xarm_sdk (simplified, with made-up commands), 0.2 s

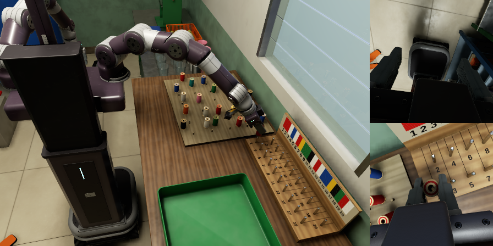R -253 -769 120, -11 -60 -79, -98 19 0, 25. L 514 51 55, 0 0 -100, 0 -100 0, 94. Base. Camera -938 -261 862, 71 -18 -68, -21 -98 5
right.set_servo_cartesian([-253.0, -769.1, 120.1, -179.8, -37.6, -100.8])
right.set_gripper_position(227)
left.set_servo_cartesian([513.7, 50.9, 55.3, -180.0, 0.0, 0.0])
left.set_gripper_position(850)
base.move(0.0, 0.0, 0.0)

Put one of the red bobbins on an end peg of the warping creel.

right.set_servo_cartesian([-253.0, -769.0, 114.8, -179.8, -37.7, -100.8])
right.set_gripper_position(191)
left.set_servo_cartesian([513.7, 51.0, 55.2, -180.0, 0.0, 0.0])
base.move(0.1, 0.0, 0.0)
